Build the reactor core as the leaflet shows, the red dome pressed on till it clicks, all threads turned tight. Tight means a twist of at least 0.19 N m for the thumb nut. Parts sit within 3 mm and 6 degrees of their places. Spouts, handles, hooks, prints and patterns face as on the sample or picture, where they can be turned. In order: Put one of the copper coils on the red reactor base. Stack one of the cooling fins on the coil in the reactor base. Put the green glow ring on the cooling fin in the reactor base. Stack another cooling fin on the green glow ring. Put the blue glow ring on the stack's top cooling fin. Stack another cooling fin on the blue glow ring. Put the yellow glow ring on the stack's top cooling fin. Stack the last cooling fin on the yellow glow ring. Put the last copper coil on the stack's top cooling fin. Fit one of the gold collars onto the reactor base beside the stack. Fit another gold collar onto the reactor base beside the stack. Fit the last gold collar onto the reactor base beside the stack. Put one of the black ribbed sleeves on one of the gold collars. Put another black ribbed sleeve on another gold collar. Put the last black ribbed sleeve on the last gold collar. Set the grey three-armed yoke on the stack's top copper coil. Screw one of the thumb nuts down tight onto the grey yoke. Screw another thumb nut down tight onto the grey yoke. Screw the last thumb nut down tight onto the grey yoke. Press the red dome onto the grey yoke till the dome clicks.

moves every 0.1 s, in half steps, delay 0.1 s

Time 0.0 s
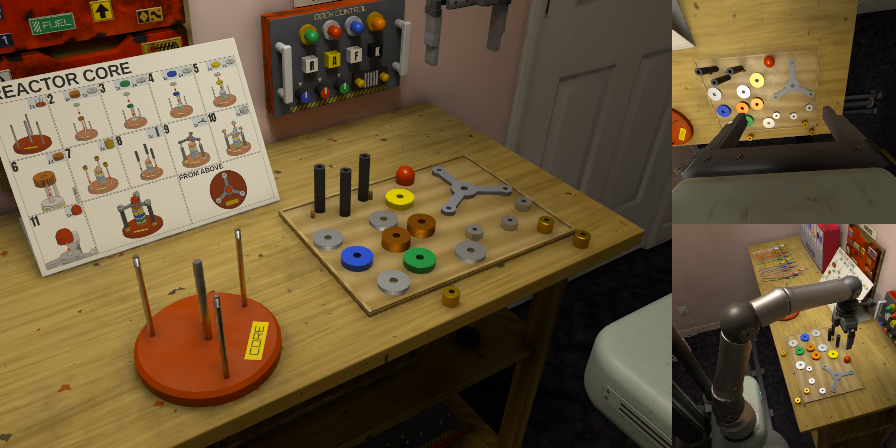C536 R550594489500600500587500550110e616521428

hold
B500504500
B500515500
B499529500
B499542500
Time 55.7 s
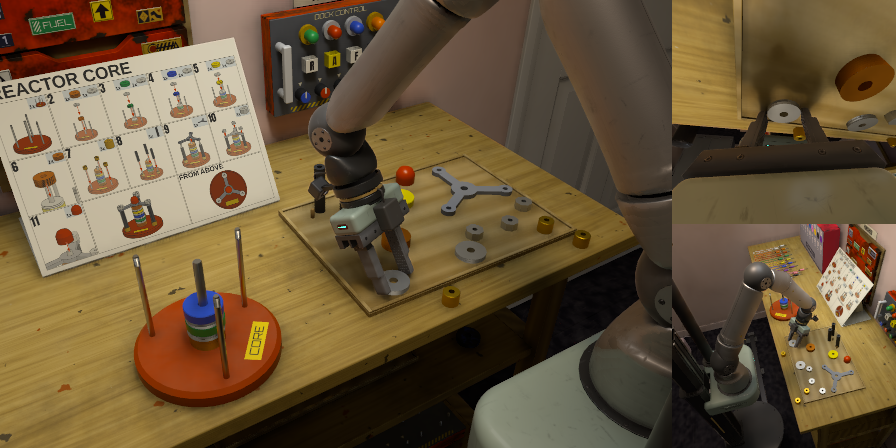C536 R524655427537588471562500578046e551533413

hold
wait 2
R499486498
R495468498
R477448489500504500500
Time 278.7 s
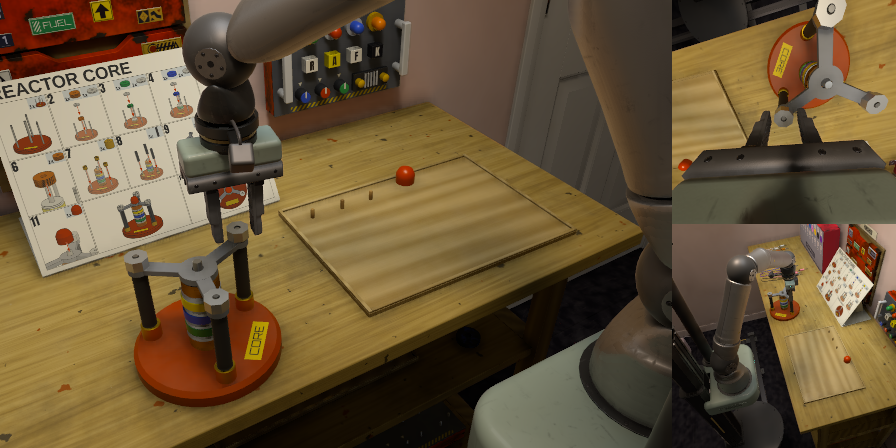C536 R471623412500600500416500445038e553527400

R499502503500428500500
R500500500500458500500
hold
hold
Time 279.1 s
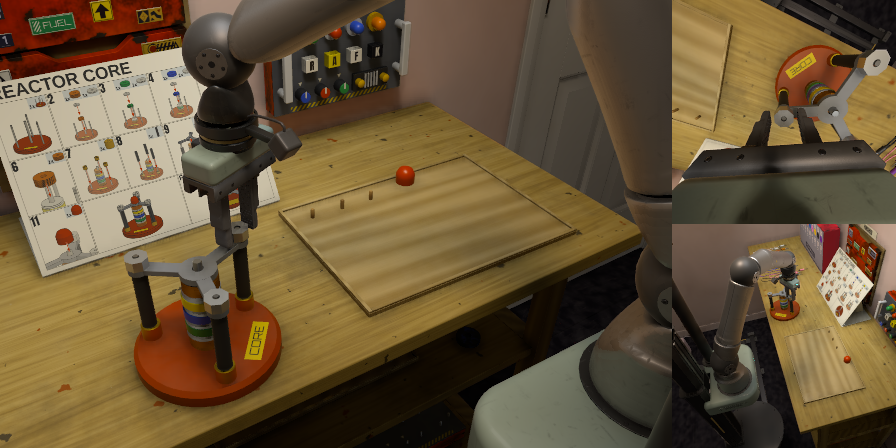C536 R471623412500600500448500415038e554528402

hold
R500500500500526500463
R500500500500556500500
R500500500500578500500
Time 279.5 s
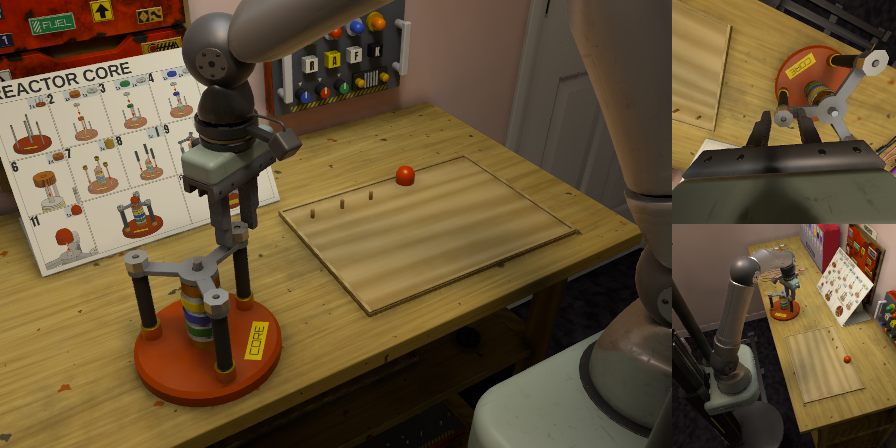C536 R471623412500600500436500423026e553528401

R500500500500594500500
R500500500500600500500
R500500500500602500500
R500500500500602500500
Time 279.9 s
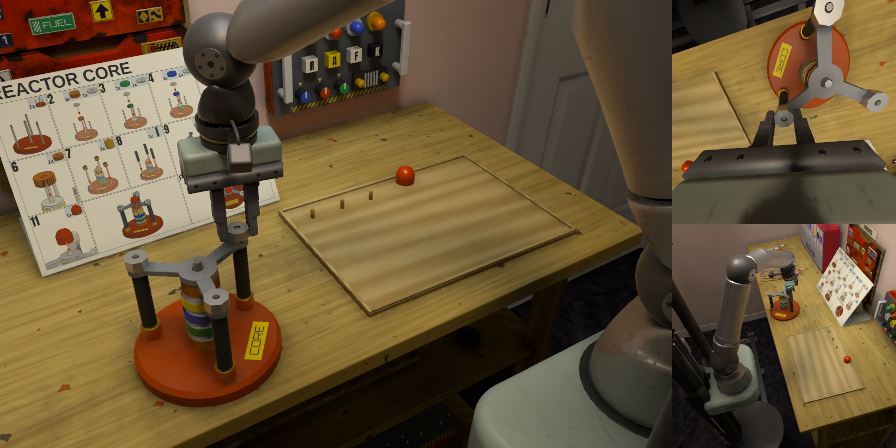C536 R471623412500600500401500483025e553527397

R500500500500602500500
R500500500500604500500
R500500500500602500500
R500500500500602500500e491498475
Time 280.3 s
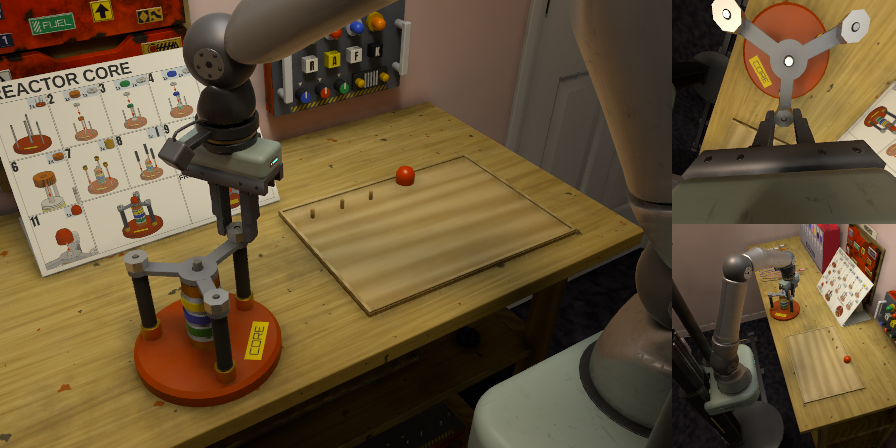C536 R471623412500600500419500558025e552527394

R500500500500602500500
R500500500500602500500
R500500500500602500500
R500500500500602500500
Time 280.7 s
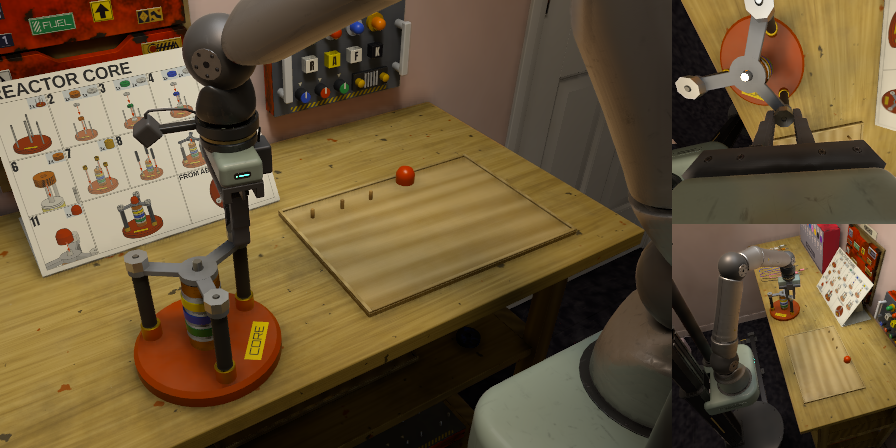C536 R471623412500600500484500599025e550526389

R500500500500602500500
R500500500500602500500
R500500500500602500500
R500500500500602500500
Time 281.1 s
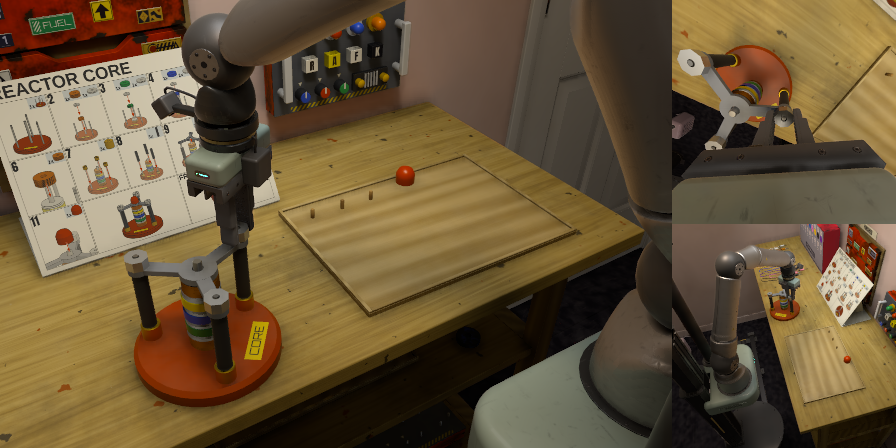C536 R471623412500600500558500581025e549527385

R500500500500602500500
R500500500500602500500
R500500500500602500500
R500500500500602500500e491504475
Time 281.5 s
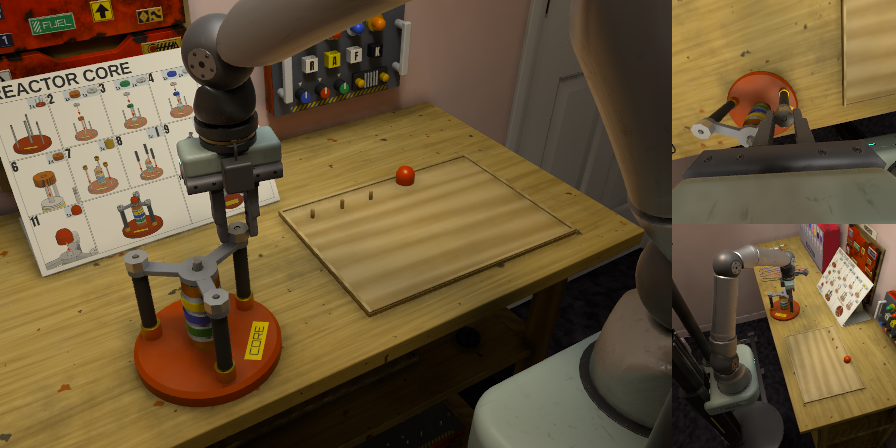C536 R471623412500600500599500516025e548527382

R500500500500602500500
R500500500500602500500
R500500500500602500500
R500500500500602500500
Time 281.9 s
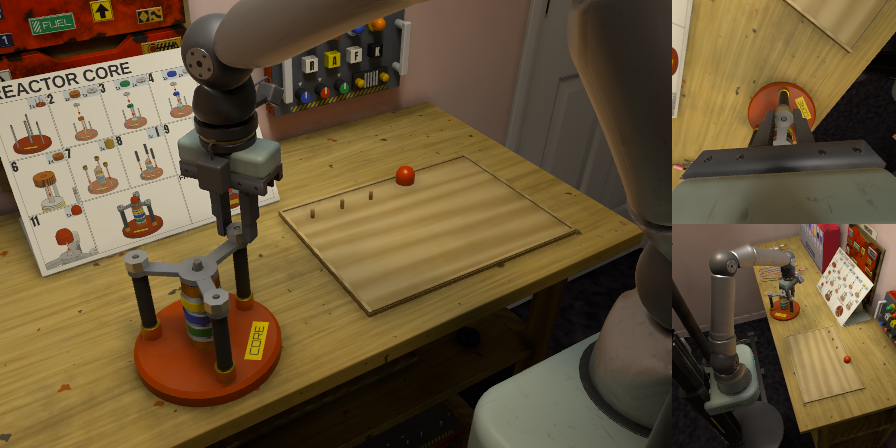C536 R471623412500600500581500442025e546528377

R500500500500600500500
R500500500500590500500
R500500500500572500500
R500500500500542500500
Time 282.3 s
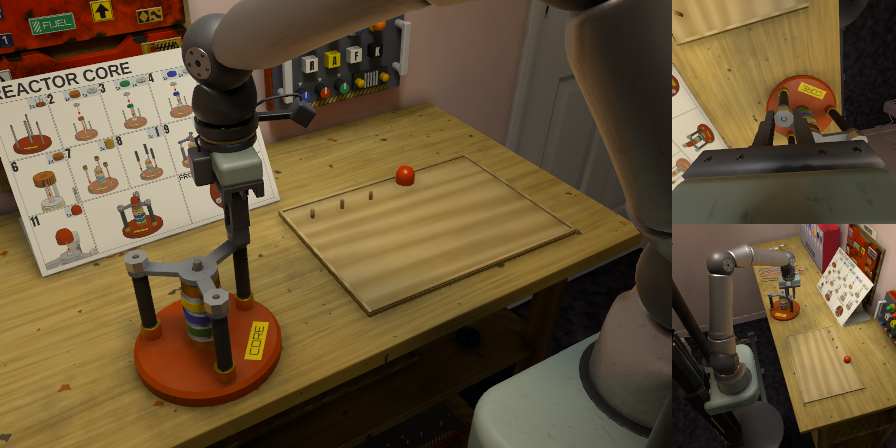C536 R471623412500600500523500403025e545529373

hold
hold
R500500500500474500512
R500500500500444500500
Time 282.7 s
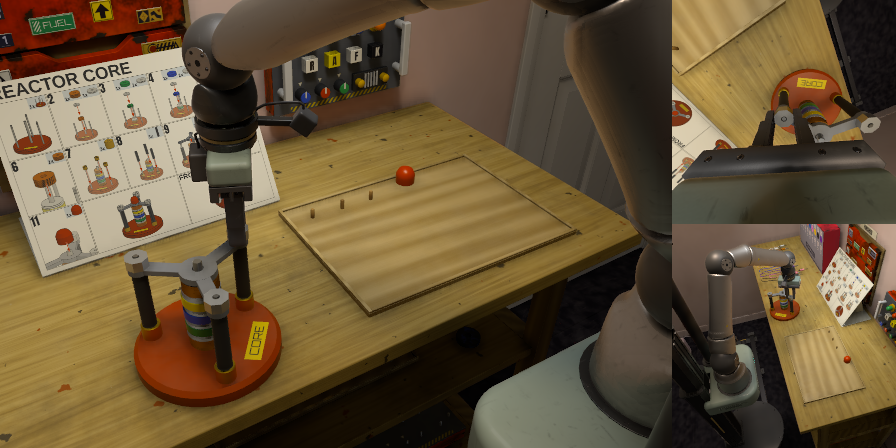C536 R471623412500600500514500401025e545529374

R500500500500422500500
R500500500500406500500
R500500500500400500500
R500500500500398500500
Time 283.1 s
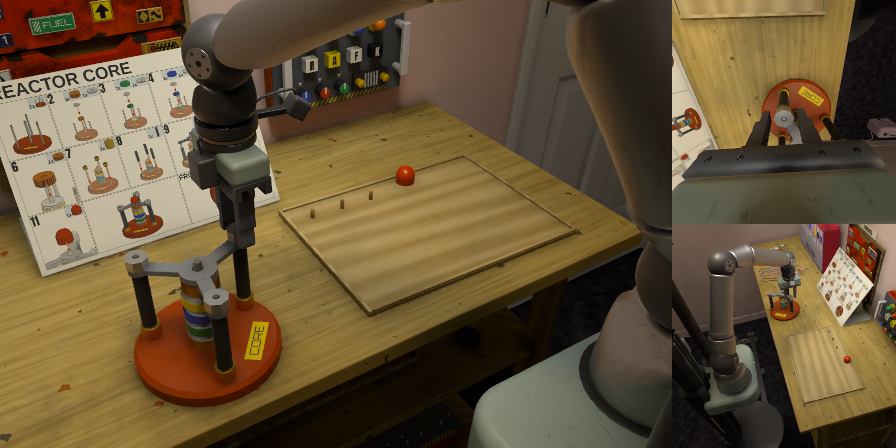C536 R471623412500600500570500429037e546528378

R500500500500398500500
R500500500500398500500e505498513
R500500500500398500500
R500500500500398500500
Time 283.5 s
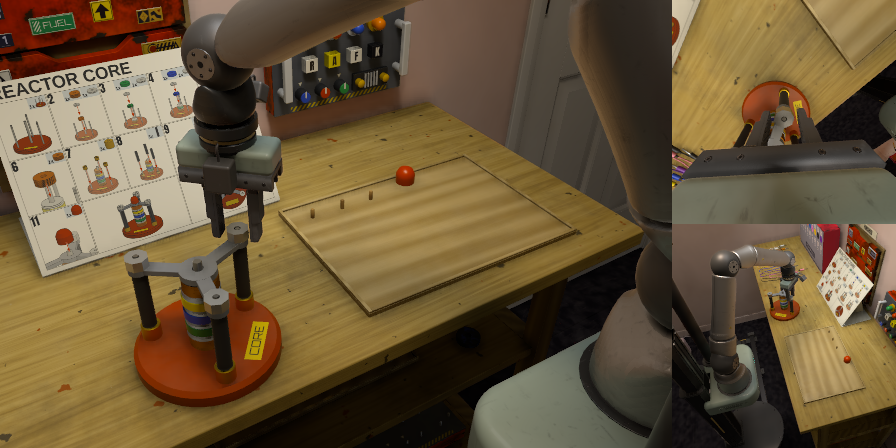C536 R471623412500600500600500499037e548527381

R501500502500398500500
R500500500500398500500
R500500500500398500500
R500500500500398500500
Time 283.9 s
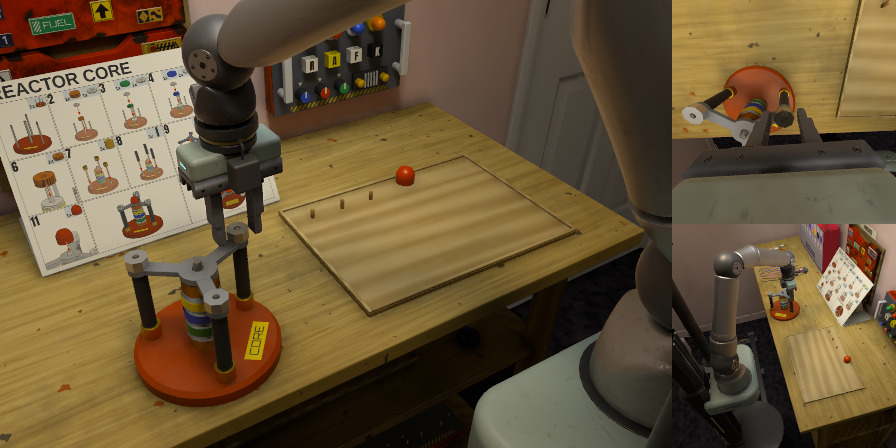C536 R471623412500600500571500570037e549527386

R500500500500398500500
R500500500500398500500
R500500500500398500500
R500500500500398500500
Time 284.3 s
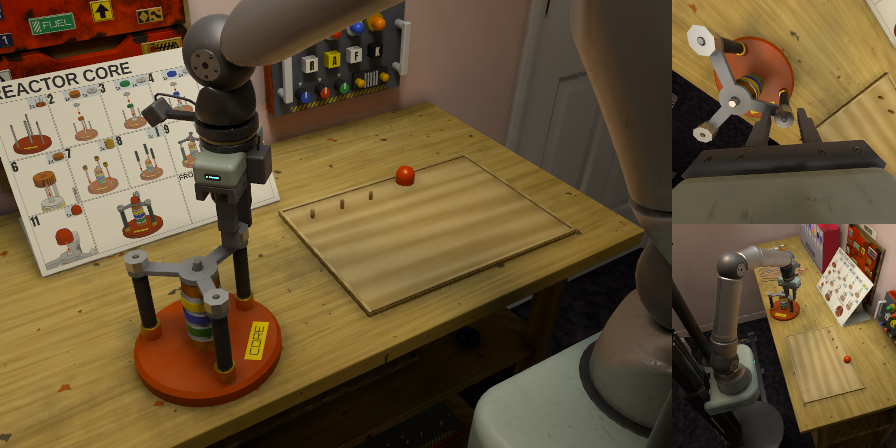C536 R471623412500600500501500600037e550526390

R500500500500398500500
R500500500500398500500e501500510
R500500500502398499500
R500500500502398499500
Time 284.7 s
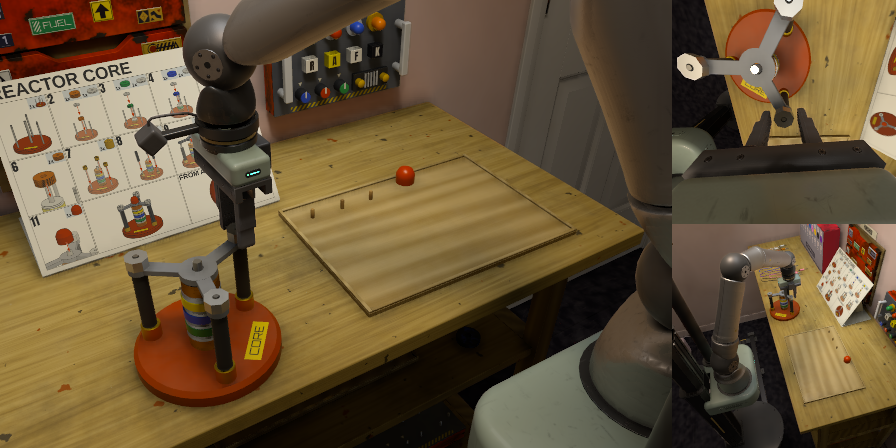C536 R471623412500600500430500571037e551526393

R500500500500398500500
R500500500500398500500
R500500500500398500500
R500500500500398500500
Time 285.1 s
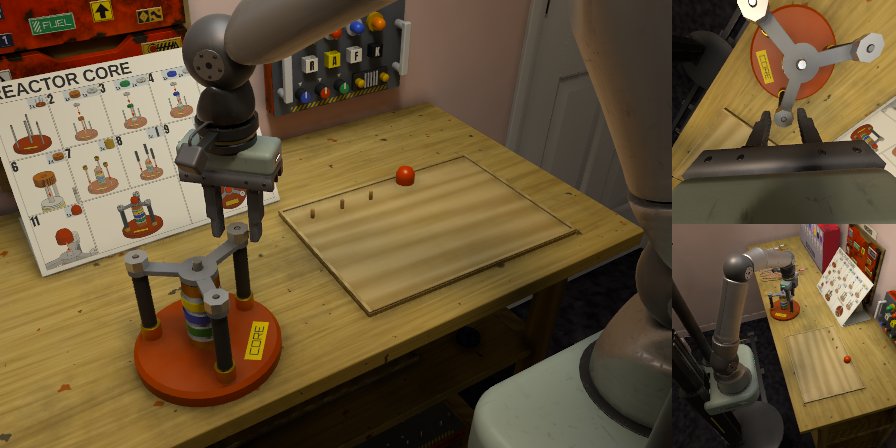C536 R471623412500600500400500501037e552527397

R500500500500398500500
R500502500500400500500
R500502500500410500500
R500500500500428500500
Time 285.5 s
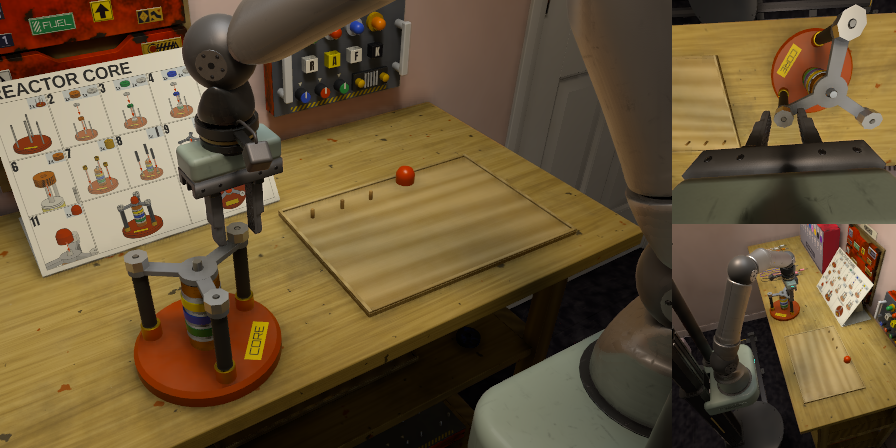C536 R471623412500600500427500431037e553528402

R499498498500458500500
hold
hold
hold
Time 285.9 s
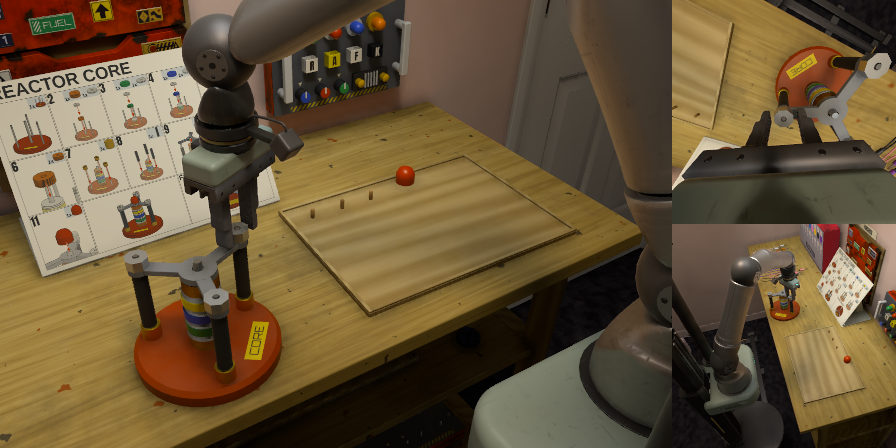C536 R471623412500600500448500415037e554528403

R500500500500526500463
R500500500500556500500
R500500500500578500500
R498500501500594500500e493496475
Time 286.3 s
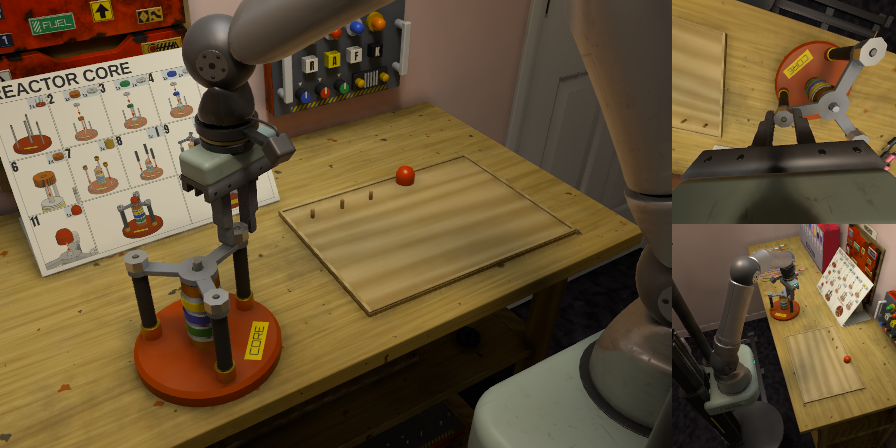C536 R471623412500600500426500433026e553527401

R500500500500600500500
R500500500500602500500
R500500500500604500500
R500500500500602500500
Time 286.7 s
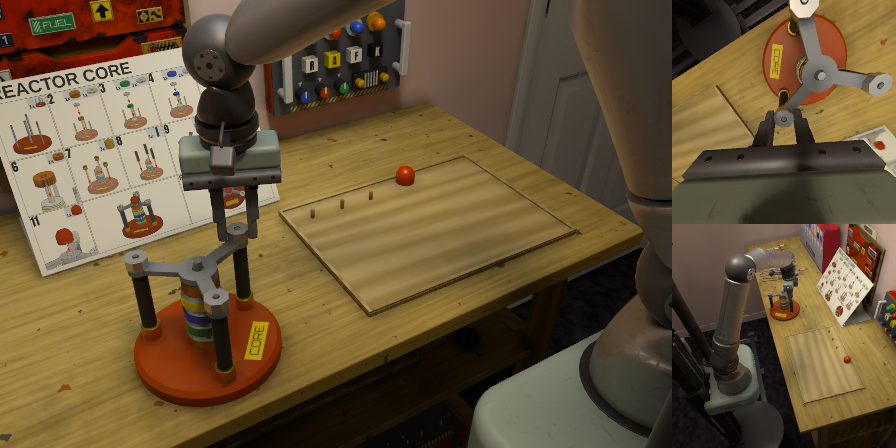C536 R471623412500600500400500503026e552527396

R500500500500602500500
R500500500500602500500
R500500500500602500500
R500500500500602500500
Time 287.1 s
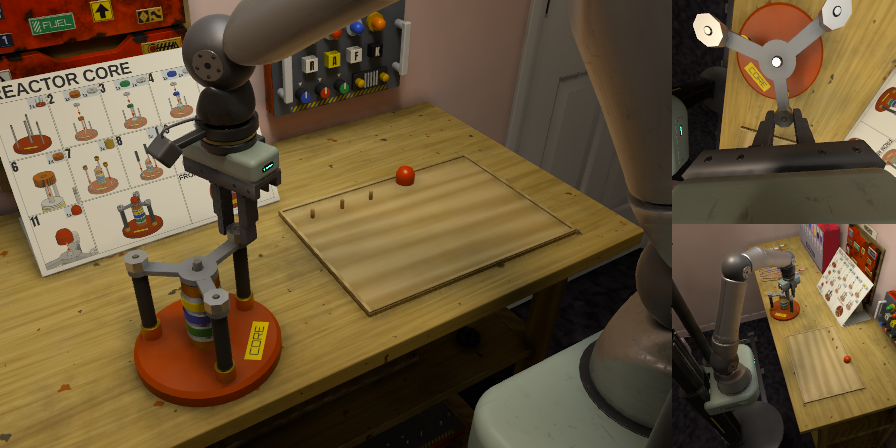C536 R471623412500600500432500573026e551526392

R500500500500602500500
R500500500500602500500
R500500500500602500500
R500500500500602500500e492500477
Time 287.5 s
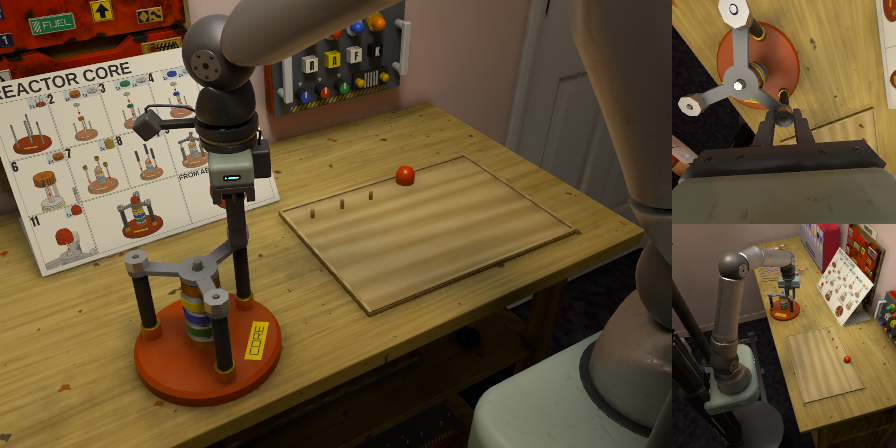C536 R471623412500600500503500600026e550526389

R500500500500602500500
R500500500500602500500
R500500500500602500500
R500500500500602500500
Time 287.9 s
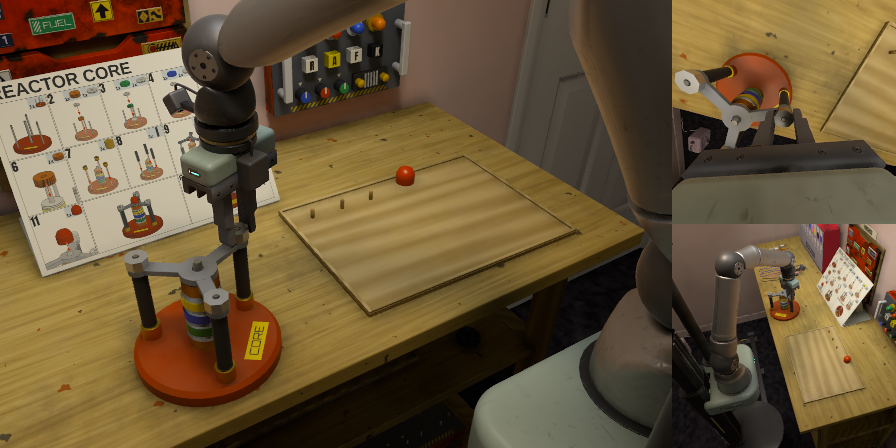C536 R471623412500600500573500568026e548527384

R500500500500602500500
R500502500500602500500
R500502500500602500500
R500502500500602500500
